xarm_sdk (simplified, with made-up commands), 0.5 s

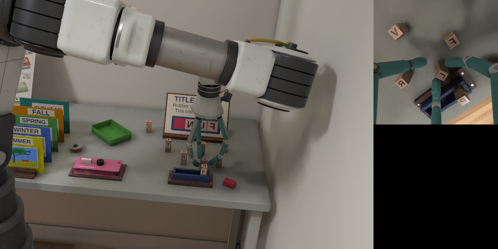R 491 -251 711, 1 0 -100, -64 -77 0, 33, tips 0 -23 199, 19 12 199, -19 12 199. Base. Camera -390 -746 1358, 75 47 -47, 56 -82 7
arm.set_servo_cartesian([491.1, -251.2, 711.2, -180.0, -0.4, -39.8])
arm.set_gripper_position(161)
arm.move_thumb(0.0, -22.9, 199.4)
arm.move_index(19.5, 12.5, 198.7)
arm.move_middle(-19.4, 12.3, 199.0)
base.move(0.0, 0.0, 0.0)

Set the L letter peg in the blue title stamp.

arm.set_servo_cartesian([488.4, -253.8, 712.3, -180.0, -0.3, -49.3])
arm.set_gripper_position(160)
arm.move_thumb(0.0, -22.9, 199.3)
arm.move_index(19.9, 11.6, 199.5)
arm.move_middle(-19.8, 12.0, 199.8)
base.move(0.0, -0.1, 0.0)
